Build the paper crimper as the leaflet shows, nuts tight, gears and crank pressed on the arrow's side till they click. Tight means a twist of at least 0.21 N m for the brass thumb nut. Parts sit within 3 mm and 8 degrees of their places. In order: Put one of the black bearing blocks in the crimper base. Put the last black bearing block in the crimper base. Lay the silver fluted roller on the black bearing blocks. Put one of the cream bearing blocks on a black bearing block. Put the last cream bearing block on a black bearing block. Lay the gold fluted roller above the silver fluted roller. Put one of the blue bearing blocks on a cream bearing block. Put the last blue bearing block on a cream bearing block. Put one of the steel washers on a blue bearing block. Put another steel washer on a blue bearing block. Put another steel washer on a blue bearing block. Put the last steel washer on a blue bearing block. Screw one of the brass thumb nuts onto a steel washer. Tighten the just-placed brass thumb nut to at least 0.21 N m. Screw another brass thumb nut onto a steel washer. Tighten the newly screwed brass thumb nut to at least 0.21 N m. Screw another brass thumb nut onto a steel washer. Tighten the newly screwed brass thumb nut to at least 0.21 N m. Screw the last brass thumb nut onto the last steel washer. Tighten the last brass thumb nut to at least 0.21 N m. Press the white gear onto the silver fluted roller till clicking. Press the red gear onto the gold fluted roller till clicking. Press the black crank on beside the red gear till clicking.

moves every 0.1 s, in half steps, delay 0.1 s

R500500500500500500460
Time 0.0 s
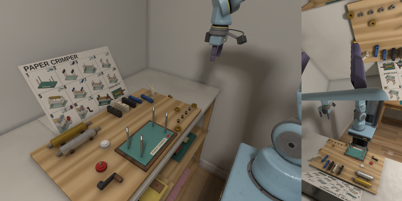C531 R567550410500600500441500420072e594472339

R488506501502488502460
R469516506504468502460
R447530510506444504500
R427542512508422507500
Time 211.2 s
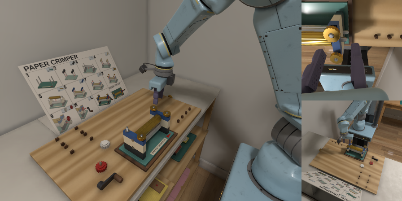C531 R513580383494600498532504595042e546486322

R521514542505408508500
R521520544505408508500
R523522546507408509500
R523524546509408511500
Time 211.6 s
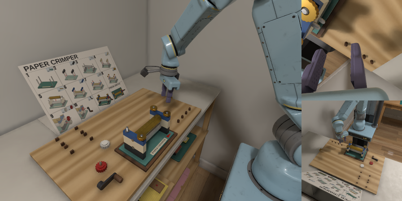C531 R517584393489599496463499593042e552484335

R523522544509410511500
R525522546509410509500
R523522546511410509500
R523524546513408511500
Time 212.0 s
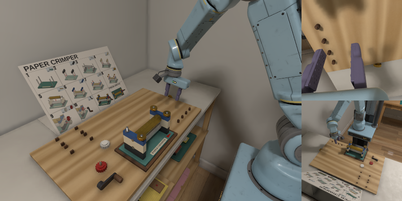C531 R522589402485599494414490549042e557484349

R523524546515408513500
R523524546515408513500
R524524548517406511500
R524524548519404513500
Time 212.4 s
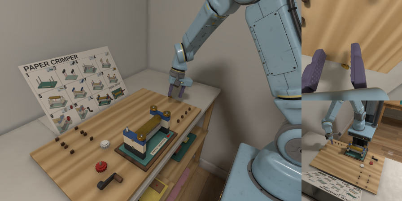C531 R527594412480598493404479482042e563487363

R524524548519404513500
R524524548519406513500
R524524548521406516500
R524524550523408516500
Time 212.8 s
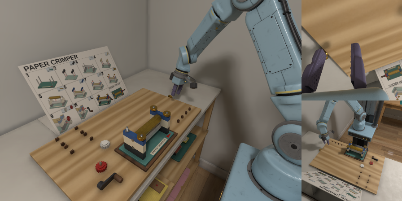C531 R532600423476597491443478420042e572492376

R524524548525408516500
R524526548525406516500
R526526548527406518500e556538552
R524526548527408518500
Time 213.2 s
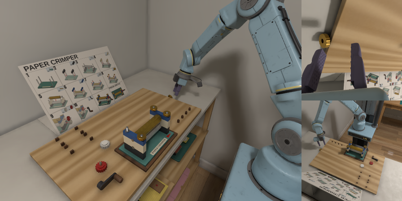C531 R538605433471595489511492401042e583498389

R524524548527410518500
R523520544525422516500
R518516531521442512500
R509510519514462507500
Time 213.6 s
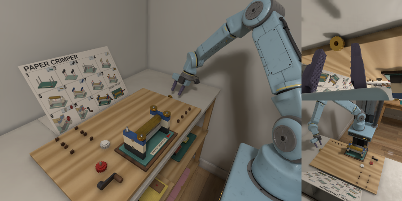C531 R543610443467594488566514426042e596508400

hold
hold
R500498498500500500500
R500500500
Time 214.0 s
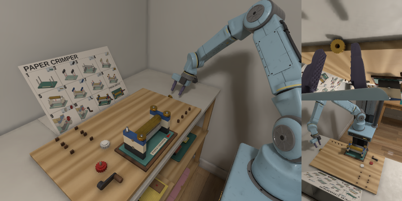C531 R543611445466593488574518435042e599511402

hold
R490502499500500500493
R472502496502496498500
R462510495504494496500
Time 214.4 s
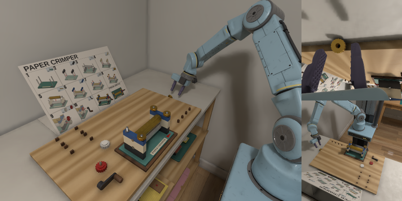C531 R542611445467593488574518436038e598511402

R470522496
R482528499
R488524499
R490514499
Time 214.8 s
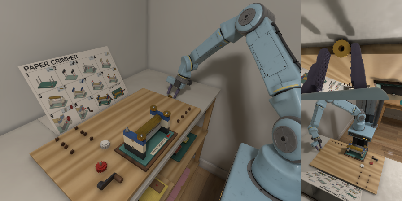C531 R536615444468594488576518438035e593513404

hold
hold
R500500500500500500465
hold
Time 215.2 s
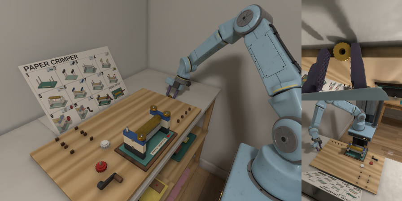C531 R535616444468594489576518438035e592514404

hold
hold
hold
hold
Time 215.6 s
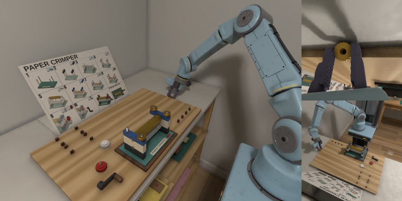C531 R535616444468594489576518438026e592514404

hold
hold
R500480500500500498500
R500462498498502494500
R500458496498512480500
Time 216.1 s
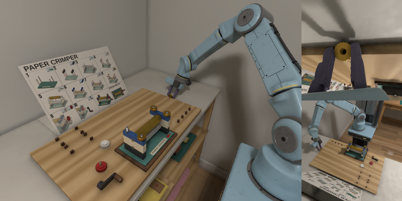C531 R535614444469594489576517438026e592514404

R500470494497522466500
R495480490499526456500
R491486485502528454500
R488492479504530452500
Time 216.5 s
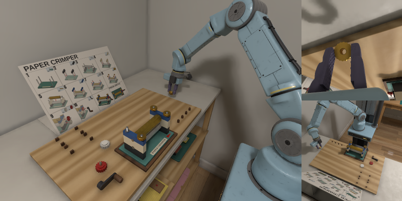C531 R535608442492599490567498426026e579508396

R486494477508530452500
R482496475510530453500
R482500473512530453500
R480504470514528453500
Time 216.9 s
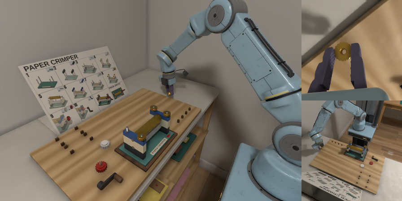C531 R532607437524597494545483412026e560508388

R480504470515526455500
R480504472517526455500
R480506472519526455500
R480508474521524456500
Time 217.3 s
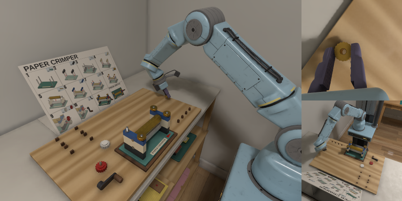C531 R528607431553585496520483403026e542515380

R484508479521520459500
R491512485516514469500
R497516492511508481500
R500516498
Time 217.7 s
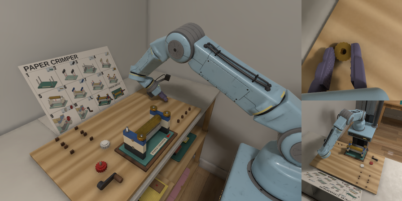C531 R525609427573568499504494400026e528526375

R500512500
R502508500
hold
hold
R500506500498500500515
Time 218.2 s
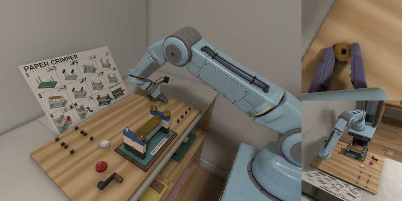C531 R525611427574567500503496400026e526529374

hold
hold
hold
hold
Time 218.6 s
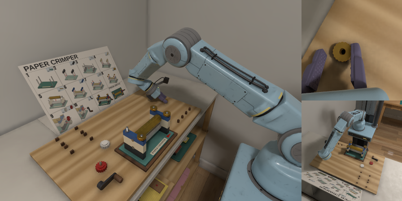C531 R525612427574567499503495400041e526530374

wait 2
R500486498
R500474496498498502503
R502468498487486511500
R504470502474474522500
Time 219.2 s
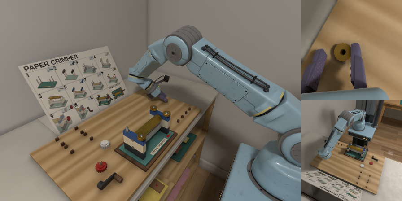C531 R525609426574567499504494400041e527528374

R508478507463458533500
R509492511459446541500
R513498515460440545500
R515500517464436545500
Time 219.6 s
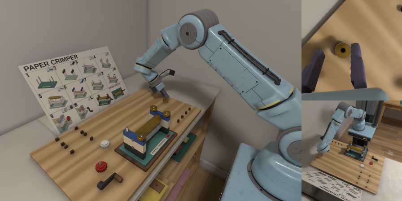C531 R526605428557582500535475410044e538515377

R515500517470432546500
R515500517474430546500
R515498517483428545500
R515500517489430543500
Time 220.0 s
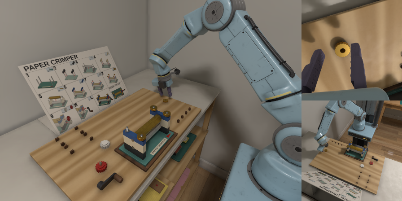C531 R529605431527596500581477447044e557505384

R513500513493444536500
R509500511496462524500
R504500504499480512500
R502500502500494504500
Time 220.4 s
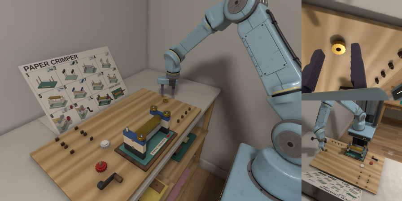C531 R532605434502600500599498487044e574501389

hold
hold
R487508487
R476518474
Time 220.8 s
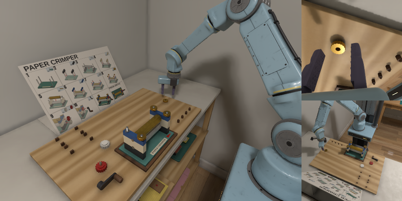C531 R532605434500600500599500489044e575501390

R478530476
R489536487
R494532496
R494520498
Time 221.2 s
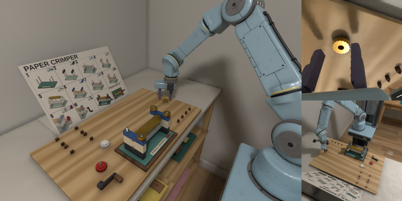C531 R528610430500600500599500489044e571504390

R496510500
R498504500
hold
R500498500500500500460
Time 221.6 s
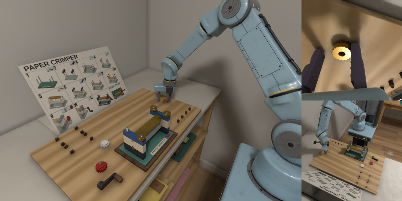C531 R527613430500600500599500489044e570505391

R500500500500500500460
R500500500500500500460
hold
hold
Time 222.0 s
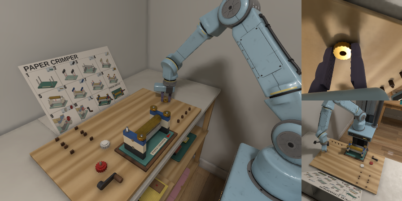C531 R527613430500600500599500489025e570505391

hold
hold
hold
R500476500500498500500
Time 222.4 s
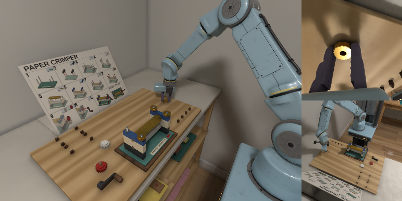C531 R527613430500600500599500489025e570505391

R498450498500492500500
R493428487500480500500
R486422473500468500500
R476428450500462500500
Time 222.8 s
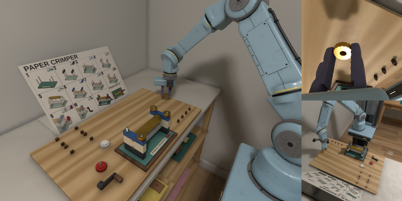C531 R526602428500600500600500500025e573500387

R465440431500462500500
R456456416498462500500
R453466408498462500500
R449472402500464500500
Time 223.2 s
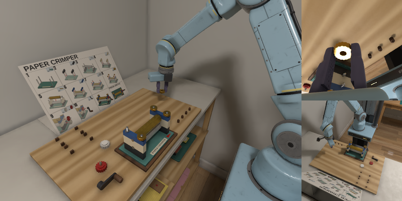C531 R518590413500600500596500528025e574492378

R449474404500466500500
R451472404500464500500
R451472404500464500500
R449474404500464500500
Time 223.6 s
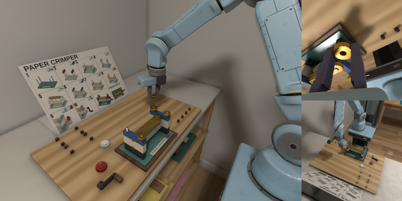C531 R508584392500600501585500553025e571487369

R449474404498464500500
R449472402498464500500
R451474404500464500500
R451478404500462500500
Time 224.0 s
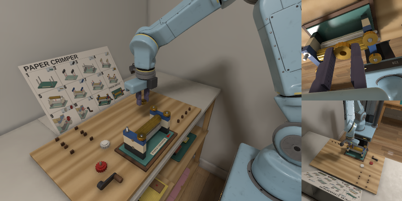C531 R497578371500600500567500574025e566485362

R453484408500462500500
R458500421500464500500
R465518435500464500500
R481534462498472500500
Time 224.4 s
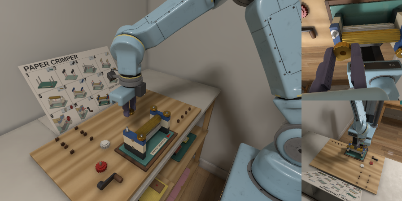C531 R487577352500600501544499590025e559486357

R491538483498482500500
R498524496
hold
hold
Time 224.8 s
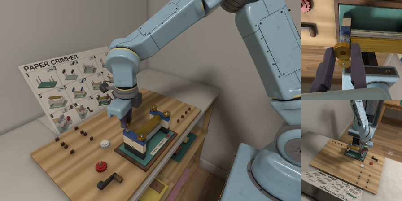C531 R485583348500600500533500594025e554490358

hold
R500508500
R502516500
R500518502
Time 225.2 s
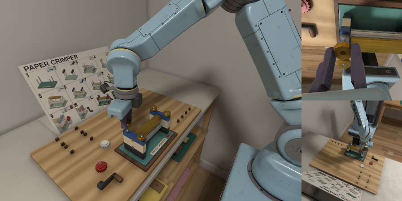C531 R485584349500600500534500594025e554490359

R500516500
R500516500
R500514500
R500508500
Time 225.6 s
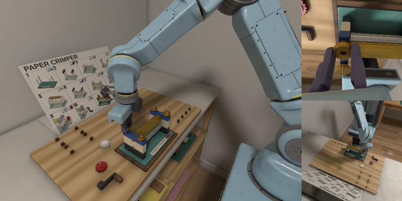C531 R485587349500600500534500594025e552491359

hold
hold
R504502498500526500500
R506500498502556500500
R508500495500582500500
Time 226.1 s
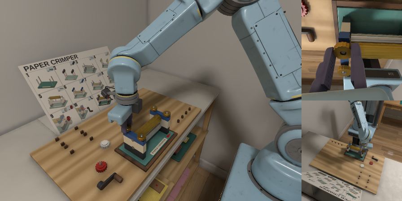C531 R485588349500600500541500591025e552491359

R509500493500600500500
R507500490500606500500
R505500488500608500500
R503500488500610500500
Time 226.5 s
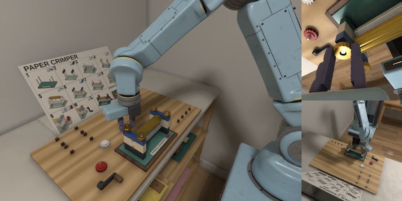C531 R487588347500600500589500545025e552488352

R501500488500610500500
R497500488500614500500
R495500490500612500500
R493500489500612500500
